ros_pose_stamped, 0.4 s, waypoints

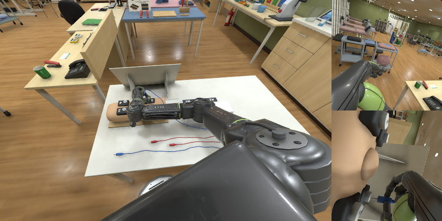R 580 -156 153, 40 -81 -42, 91 41 7, 2, tips 15 34 107, 20 55 109, 6 46 62, -10 43 56, -22 42 51. L 422 410 587, 82 -18 -54, -31 -94 -16, 96, tips 15 12 123, 21 -106 124, 4 -106 125, -13 -107 122, -28 -104 102. Base. Head -27 53. Camera 88 -32 649, 53 -27 -80, -45 -89 0
right_pose: {position: {x: 0.5802, y: -0.1560, z: 0.1525}, orientation: {x: 0.476, y: 0.697, z: -0.266, w: 0.466}}
right_gripper: {position: 0.0018}
right_thumb: {thumb_x: 0.0148, thumb_y: 0.0337, thumb_z: 0.1071}
right_index: {index_x: 0.0205, index_y: 0.0554, index_z: 0.1089}
right_middle: {middle_x: 0.0063, middle_y: 0.0457, middle_z: 0.0621}
right_ring: {ring_x: -0.0098, ring_y: 0.0434, ring_z: 0.0557}
right_little: {little_x: -0.0221, little_y: 0.0420, little_z: 0.0505}
left_pose: {position: {x: 0.4220, y: 0.4100, z: 0.5872}, orientation: {x: 0.860, y: -0.174, z: 0.480, w: 0.006}}
left_gripper: {position: 0.0960}
left_thumb: {thumb_x: 0.0150, thumb_y: 0.0120, thumb_z: 0.1231}
left_index: {index_x: 0.0211, index_y: -0.1056, index_z: 0.1242}
left_middle: {middle_x: 0.0040, middle_y: -0.1062, middle_z: 0.1253}
left_ring: {ring_x: -0.0126, ring_y: -0.1069, ring_z: 0.1215}
left_little: {little_x: -0.0282, little_y: -0.1044, little_z: 0.1022}
base: {forward: 0.0000, left: 0.0000, turn_left: 0.000}
head: {pan: -0.472, tilt: 0.926}

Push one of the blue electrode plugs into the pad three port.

right_pose: {position: {x: 0.5809, y: -0.1563, z: 0.1468}, orientation: {x: 0.476, y: 0.697, z: -0.266, w: 0.466}}
right_gripper: {position: 0.0000}
right_thumb: {thumb_x: 0.0164, thumb_y: 0.0419, thumb_z: 0.1027}
right_index: {index_x: 0.0207, index_y: 0.0463, index_z: 0.1039}
right_middle: {middle_x: 0.0063, middle_y: 0.0457, middle_z: 0.0620}
right_ring: {ring_x: -0.0099, ring_y: 0.0436, ring_z: 0.0555}
right_little: {little_x: -0.0218, little_y: 0.0421, little_z: 0.0505}
left_pose: {position: {x: 0.4220, y: 0.4102, z: 0.5872}, orientation: {x: 0.859, y: -0.175, z: 0.481, w: 0.005}}
base: {forward: -0.0001, left: 0.0000, turn_left: 0.000}
